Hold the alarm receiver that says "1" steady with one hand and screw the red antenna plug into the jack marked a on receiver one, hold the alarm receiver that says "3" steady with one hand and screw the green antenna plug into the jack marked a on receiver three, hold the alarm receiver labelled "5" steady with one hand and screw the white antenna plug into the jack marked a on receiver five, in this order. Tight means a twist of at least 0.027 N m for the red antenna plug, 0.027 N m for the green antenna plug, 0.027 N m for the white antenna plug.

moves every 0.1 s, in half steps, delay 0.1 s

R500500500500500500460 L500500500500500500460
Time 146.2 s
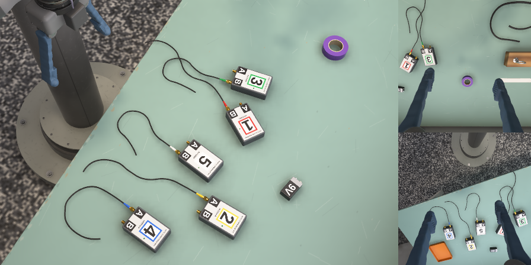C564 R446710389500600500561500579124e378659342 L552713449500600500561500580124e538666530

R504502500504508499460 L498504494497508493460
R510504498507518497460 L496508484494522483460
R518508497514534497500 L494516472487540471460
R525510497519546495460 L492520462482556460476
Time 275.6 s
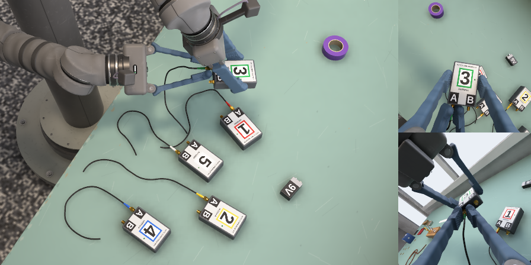C564 R507732397599508507501558419007e378755436 L521733394542591503507500400054e526662468

R500500500520500501500
hold
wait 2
R500500500500502500509
hold
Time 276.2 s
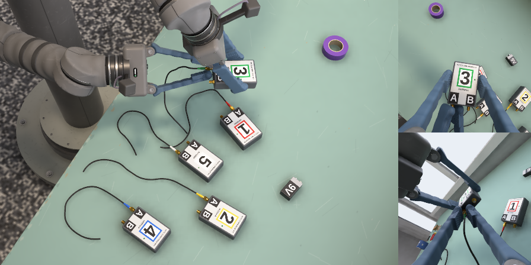C564 R508732397599508508501568427007e378755436 L521733394542591504508500400054e526662468

hold
hold
hold
hold
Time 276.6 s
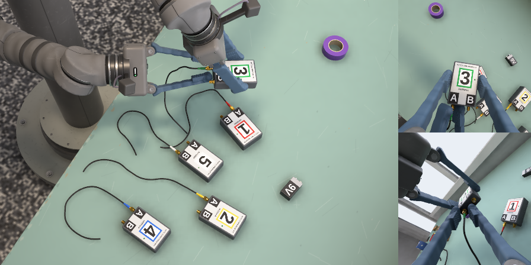C564 R508732397599508507500568427016e378755437 L521733394542591503508500400054e526662468

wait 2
R482496498
R467492498496498501500
R451486495483498500500
R447480497467496498500 L499502503
R454478496451496495500 L501510513499506498500
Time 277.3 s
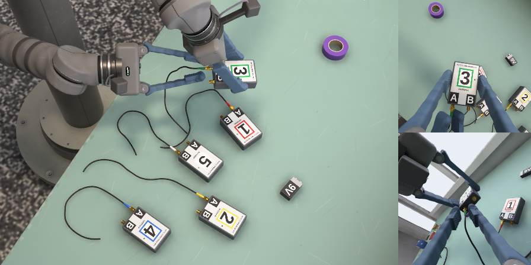C564 R502731396599508507500564423016e371756435 L521733394542591503508500400054e526662468

R461478498442494494500 L503522525499516498500
R467478498438494494500 L506538543499526496500
R469478497438494494500 L507552557500536494500
R473480497444496494500 L510566576499544492500
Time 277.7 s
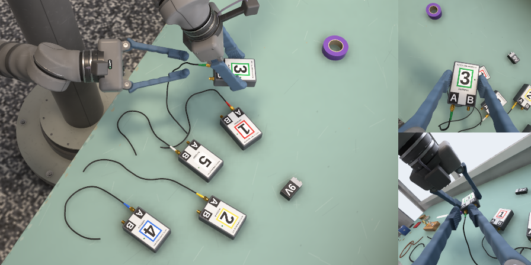C564 R495727396599508507504534406016e362757425 L522737399544590498497499400054e530667476

R476482499451496495500 L513578583499550492500
R483486500462496495500 L527586569499544492500
R487490501471496498500 L540586543500534494500
R493496498482498498500 L549582511
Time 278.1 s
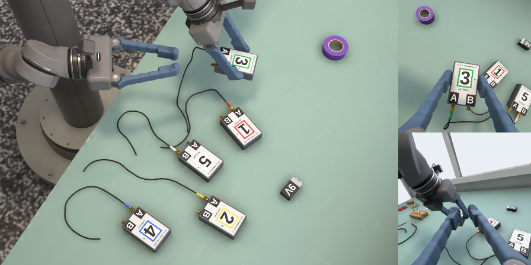C564 R491724396599508508507506400016e356756419 L525751412546587485470500405054e536679494

L550574496
L539566489
L524558491
R500500500 L511548496
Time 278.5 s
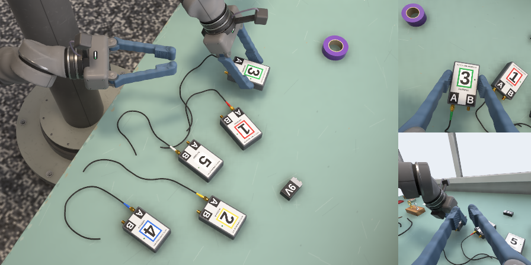C564 R490723396599508508508500400016e355755417 L532763412546587483465501406054e535685496

L506536498
L502522499
hold
L500500500500502500500
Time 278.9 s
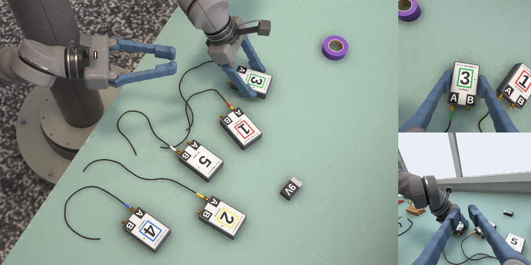C564 R490723396599508508508500400016e355755417 L534770411546587483465500406054e534689496

L500500500
hold
hold
L500500500500500500520
hold
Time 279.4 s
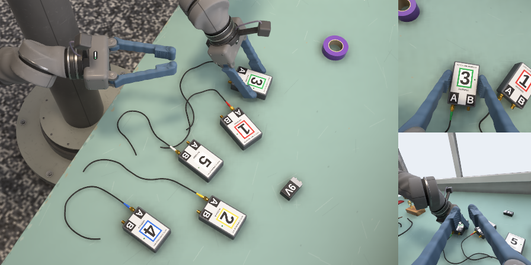C564 R490723396599508508508500400016e355755417 L534770411546587482464500407054e534689496

hold
hold
hold
hold
hold
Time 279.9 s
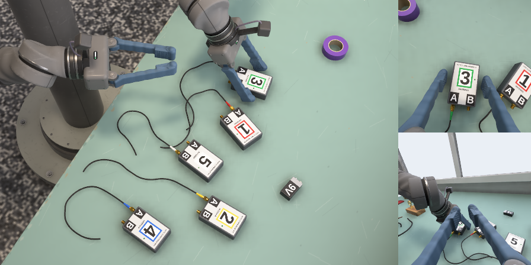C564 R490723396599508508508500400016e355755417 L534770411546587482464500407074e534689496

hold
R486498491500502500503 L496476501
R471498479500504500500 L489450500
R453496467500508500500e462498506 L475426484500504500500
R441496458500508500500e453496505 L462424463500508500500
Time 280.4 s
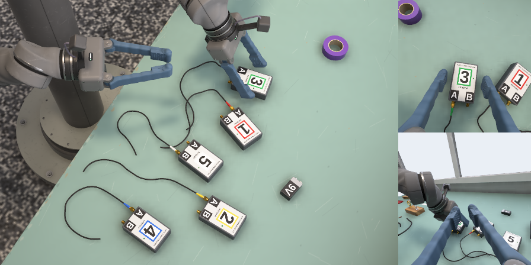C564 R487723393600508506506500400016e353755417 L533765411546587482464500407074e535687497

R436498456501510502500e446494504 L449440434500512500500
R433496453500510500500e442490499 L441462413500516500500
R433496453500510500500e440488500 L436478400501518502500
R433496453500510500500 L435484397500520500500
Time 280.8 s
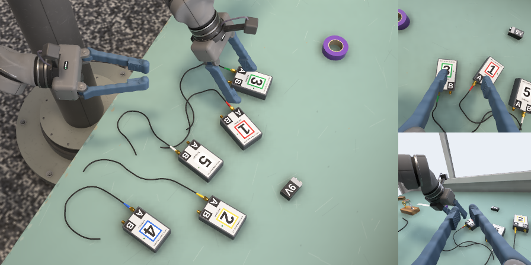C564 R476722386600508500500500400019e344754418 L524756399544587479457500410074e533682488

R433496453500510500500 L434484395500520500500
R435496452500510500500 L434486395500520500500
R435496452500508500500 L434484395499520498500
R435496454500508500500 L437488398497520499500
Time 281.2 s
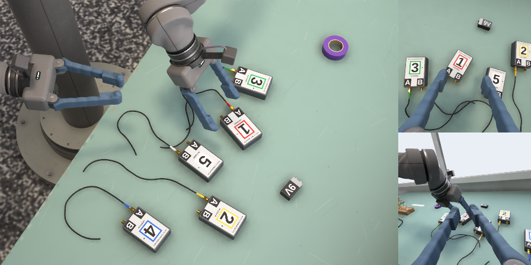C564 R464722377599508495495500400019e334752418 L513753381541587474446501416074e526682472

R441496458500508500500 L445498408497518499500
R448498464500508500500 L458514424497514499500
R460498473500506500500 L474526448
R471498479500504500500 L488532468498506501500
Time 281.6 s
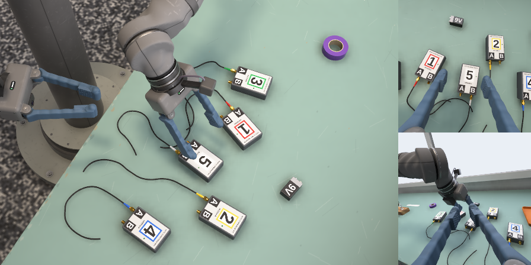C564 R453721370599509490490500401019e324748418 L503753365539587470438501421074e517684459

R483498489 L497526486
R493500494
hold
R500500500500502500500
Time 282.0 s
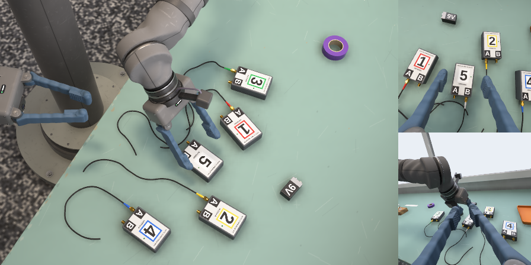C564 R450721368599509489489500401019e321746418 L502757363539587469437500422074e514687457

R500500500
hold
hold
L502518499
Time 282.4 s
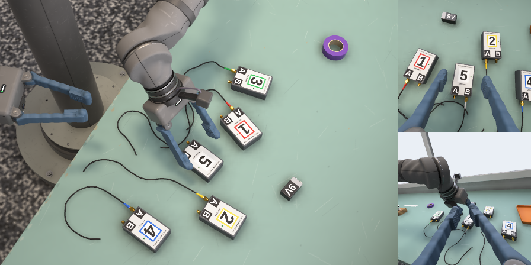C564 R450721368599509488488500401019e321747419 L502757363538587468437500423074e515687457

L505538496
L507556495
L506560493
L507552495
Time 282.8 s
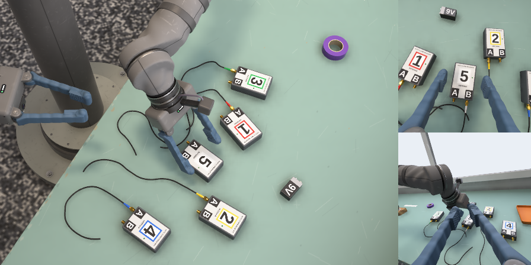C564 R450721368599509488488500401019e321747419 L503764362538587469437500422074e513690457

L507540495
L506522498
L502510499
hold
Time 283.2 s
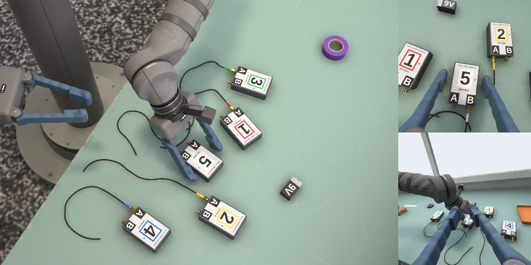C564 R450721368599509488488500401019e321747419 L504770361539587469437500422074e511694456

hold
L500500500500500500460
L500500500500500500460
L500500500500500500460
hold
L500500500500500500460
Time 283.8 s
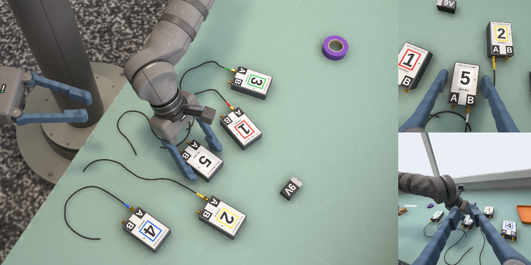C564 R450721368599509488488500401019e321747419 L504770361538587468437500422054e511694456

L500500500500500500460
R502500499 L500498500500500500490
R515502499 L500484500500500500490e506484498
R531504497 L500462500500498500490
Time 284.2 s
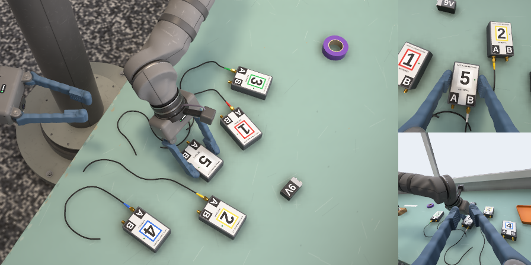C564 R451721368599509488488500401019e322747418 L504770361539587469437500422054e512693456

R549504494 L501434502500494500500
R561504492 L501416504501488502500
R568504493 L505404507501474504500
R570506492 L506402510505460507500
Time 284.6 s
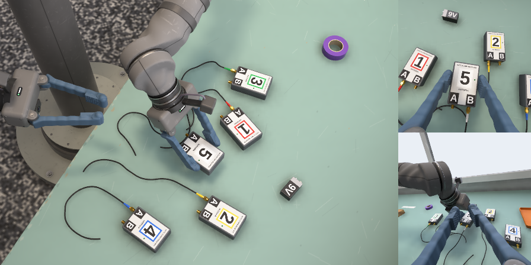C564 R459722367599509488488500401019e328749416 L504759362539587470440499420054e513688456

R570506492 L507406512505448507500
R570506492 L508412514505444507500
R564506493 L505422513505448507500
R555506494 L504432511505456507500
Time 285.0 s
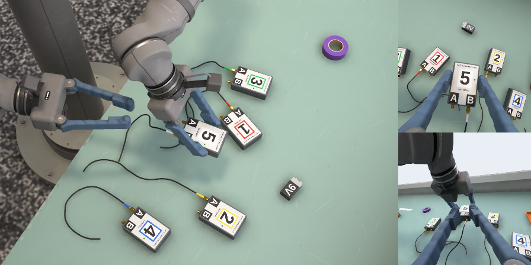C564 R473723365599509488488500401019e344753412 L506741364543589486470499405054e511675450

R544504496 L503446507504466505500
R531502497 L502460506501474504500
R519502499 L501476504501484502500
hold
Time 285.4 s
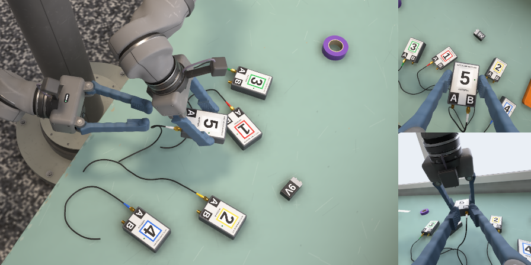C564 R479723365599509488488500401019e350754411 L506733365542591494487500401054e508669447

hold
hold
hold
R510508498500500500496
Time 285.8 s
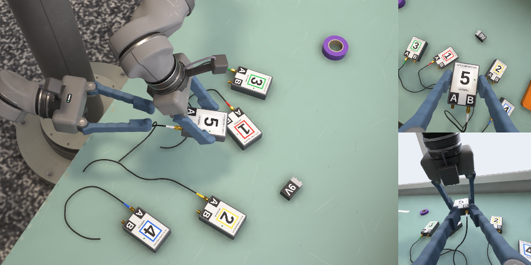C564 R480724365599509488488500401019e350754411 L506733366542591495488500401054e508669447

R520516497
R536526495
R543530494e535504502
R545532495500498500500e537502501
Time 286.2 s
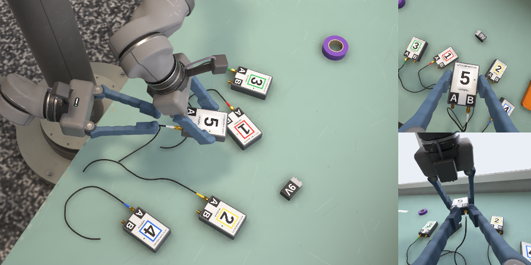C564 R485727364599509488488500401015e354754411 L506733366542591495488500401054e508669447

R539530496
R531524497
R523516498
R515510499
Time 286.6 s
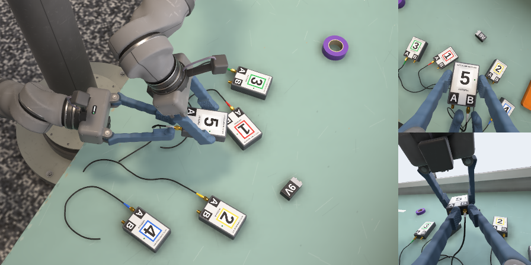C564 R491731363599509489489500401015e358754411 L506733366542591495488500401054e508669447

R510504498506502500500
R506502500545504495500
R504500499590508489500
R502500499622512488500
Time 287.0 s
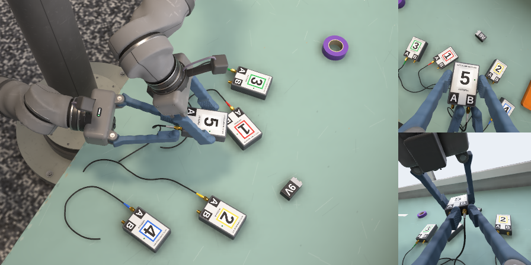C564 R492732363599508489487523404015e363755415 L506733366542591495488500401054e508669447

R500500500634512485500
R500500500636512486500
R500502500636512486500e568494570
R501500502636512486500e548494546
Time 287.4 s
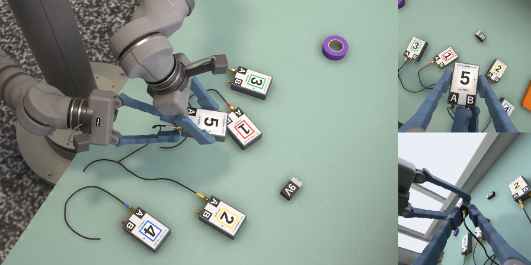C564 R492732363599508489487587453015e376755429 L506733366542591495488500401054e508669447

R500500500636512486500e523496521
R500500500634512487500e504500505
R500500500628512487500e500500500
R500500500589508492500e503500501
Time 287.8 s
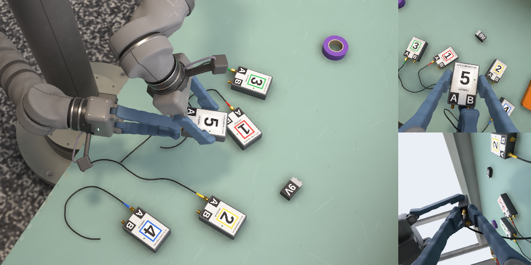C564 R492732363599509489494597523015e379755432 L506733366542591495488500401054e508669447

R500500500547504495500e503500503
hold
hold
hold
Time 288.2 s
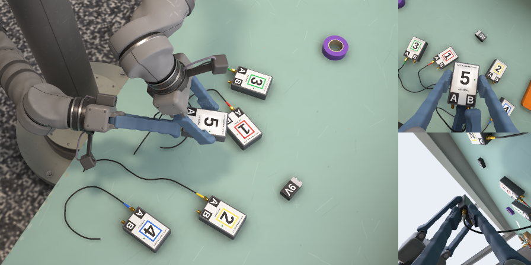C564 R492732363599509489498586551015e379755432 L506733366542591495488500401054e508669447

hold
R500500500498500501485
hold
hold
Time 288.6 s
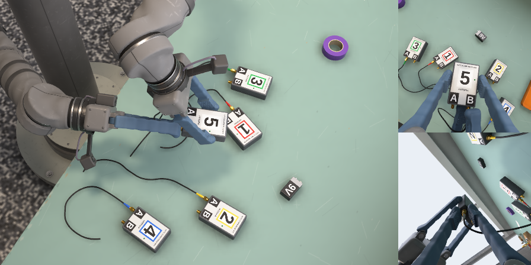C564 R492732363599509489498586551015e379755432 L506733366542591495488500401054e508669447

hold
R500500500
hold
R500500500485500501500
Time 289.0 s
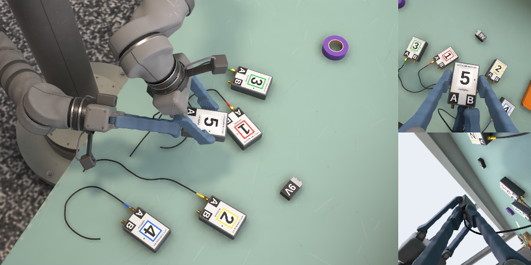C564 R492732363599509489498586550007e379755432 L506733366542591495488500401054e508669447

R500500500445496506500
R500500500401492510500
R498500501373488515500
R498500501362488515500
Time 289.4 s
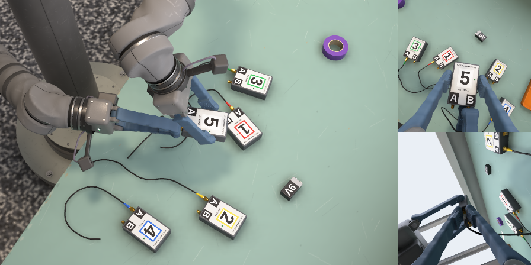C564 R493732363599509488493599515007e375756428 L506733366542591495488500401054e508669447

R498500501360488515500
R498500501362486515500
R498500501363486516500
R498500501363486516500
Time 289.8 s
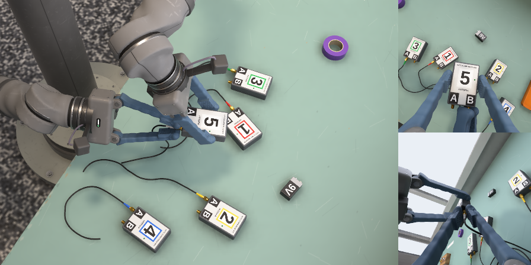C564 R492732363599509488486568428007e358753408 L506733366542591495488500401054e508669447

R498500501362488515500
R498502501362488515500
R498502501363486516500
R498500501361486517500e471460430
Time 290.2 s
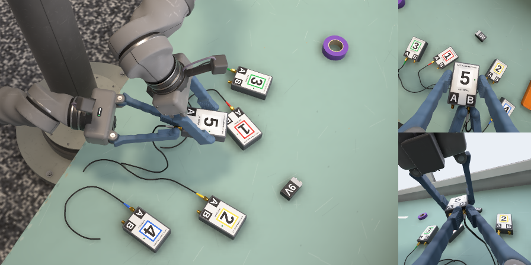C564 R492732363599508488488500401007e351748395 L506733366542591495488500401054e508669447

R498500501361488517500e483474455
R498500501363488516500e491488482
R498500501363488516500e496496495
R498500501363488516500e496496495
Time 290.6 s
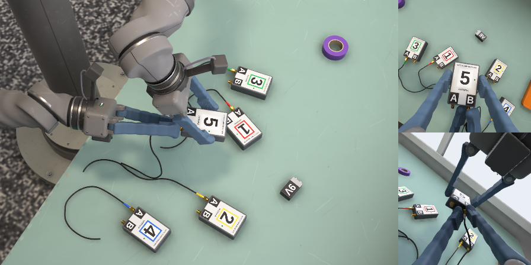C564 R492732363599509488499425434007e347743386 L506733366542591495488500401054e508669447

R498500501360488515500e497498497
R498500501360486515500e497500499
R498500501360486515500e499502503
R498500501363488516500e496496495
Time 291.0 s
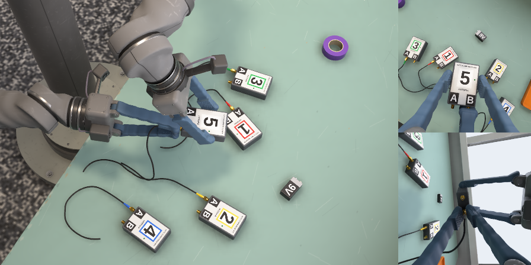C564 R492732363599508489511404524007e347743386 L506733366542591495488500401054e508669447

R498500501362488515500e491482476
R498500501375490514500
R497500499416492509500
hold
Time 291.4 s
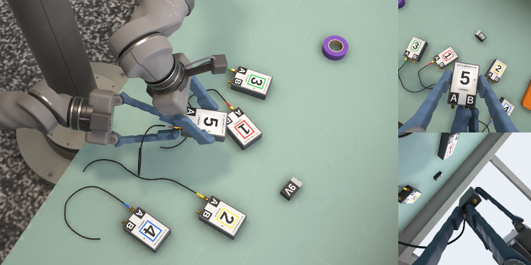C564 R492732363599508488514442580007e346741383 L506733366542591495488500401054e508669447

R498500501
hold
R498500501
R498500501502500499510
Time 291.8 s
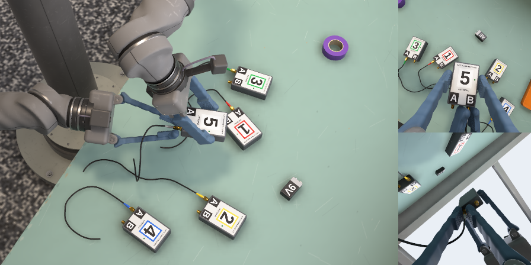C564 R492732363599508489514451586007e345739380 L506733366542591495488500401054e508669447

R498500501502500499509
hold
hold
R500500500503500501500
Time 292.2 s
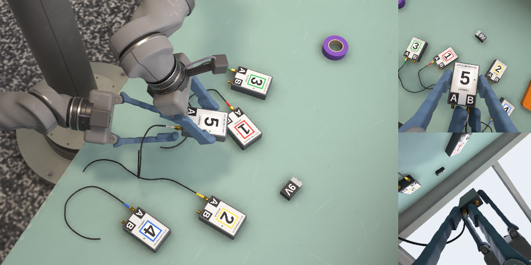C564 R492732363599508489514451586016e345739381 L506733366542591495488500401054e508669447

R502500499533502498500
R504498499578506491500
R504500499615510488500
R503500501632512486500
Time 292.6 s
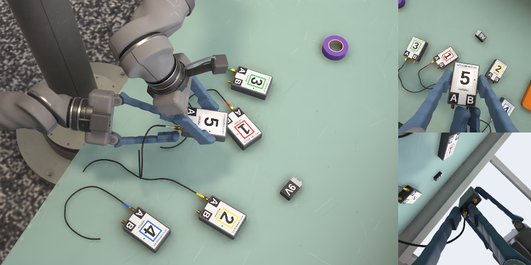C564 R492732363599509489514422561016e347742385 L506733366542591495488500401054e508669447

R500500500635512484500
R500500500635514484500
R500500500635514484500
R500500500636512486500
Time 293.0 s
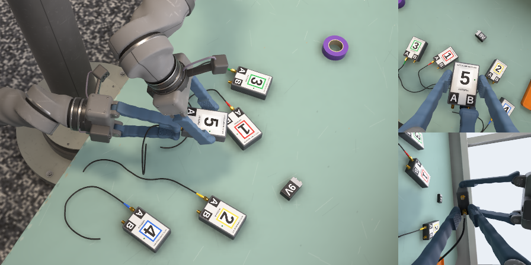C564 R492732363599509489506402483016e353751400 L506733366542591495488500401054e508669447

R500500500635512484500e567534607
R500500500635512484500e573526605
R501502502634512485500e576518604
R500500500634512487500e577508595
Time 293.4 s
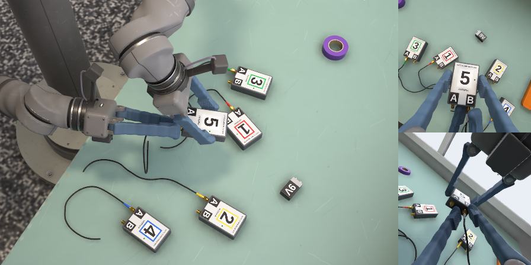C564 R492732363599508489495446416016e365756418 L506733366542591495488500401054e508669447

R500502500634512487500
R500500500636512486500
R500500500636512486500e546494547
R500500500636512486500e521496522
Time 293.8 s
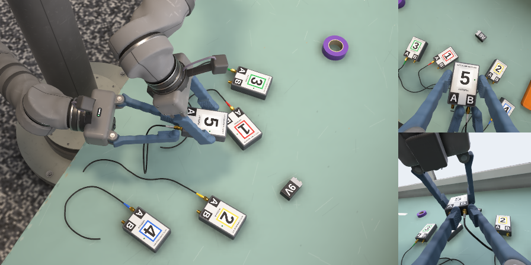C564 R492732363599508489488516402016e376755429 L506733366542591495488500401054e508669447

R500500500634514487500e503500503
R500500500636514486500e504500505
R500500500636512486500e501500502
R500500500635512484500e503500501
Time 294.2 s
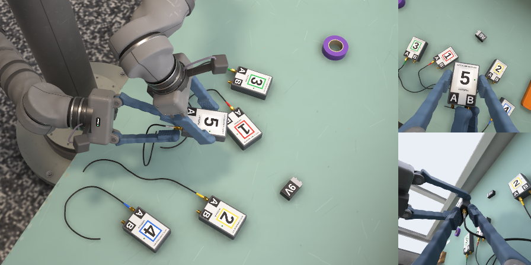C564 R492732363599509489487589456016e379755432 L506733366542591495488500401054e508669447

R502500499603508488500e502500499
R500500500557506493500e501500502
R500500500521502498500
hold
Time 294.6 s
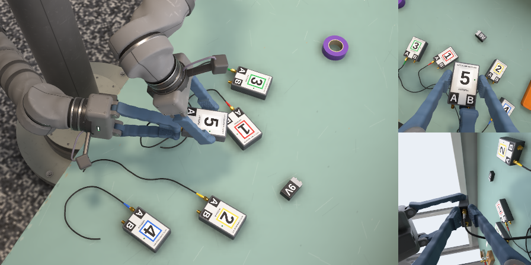C564 R492732363599508489492600500016e379755432 L506733366542591495488500401054e508669447

hold
hold
R500500500500500500484
hold
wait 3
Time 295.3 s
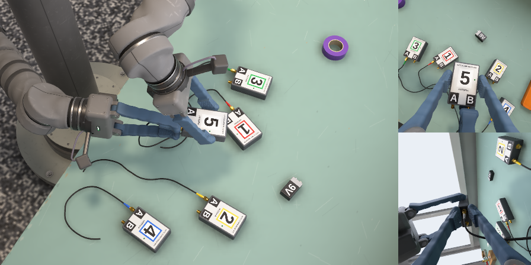C564 R492732363599509489491600501012e379755432 L506733366542591495488500401054e508669447

R500500500
R500500500489500500500
R500500500448496505500
R500500500406492511500
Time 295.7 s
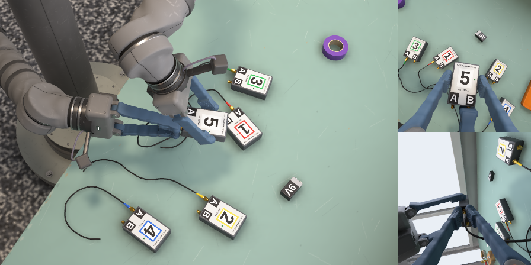C564 R492732363599509488491600497007e379755432 L506733366542591495488500401054e508669447

R497500499377488513500
R498500501366488515500
R498500501365488516500
R498500501365488516500
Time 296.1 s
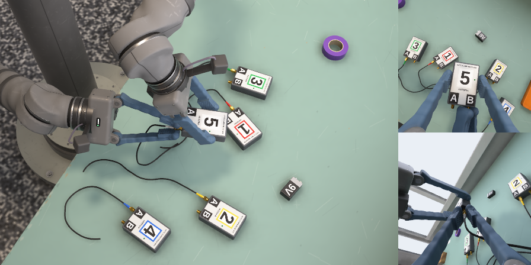C564 R492732363599509488485571431007e367756420 L506733366542591495488500401054e508669447

R498500501365486516500
R498500501365486516500
R498500501365486516500
R498500501366486515500
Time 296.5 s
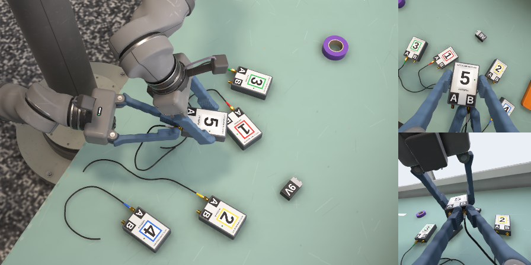C564 R492732363599509488488496401007e355752404 L506733366542591495488500401054e508669447

R498500501366486515500
R498500501366486515500e470460428
R498500501365488516500e483472455
R498500501365488516500e491486478
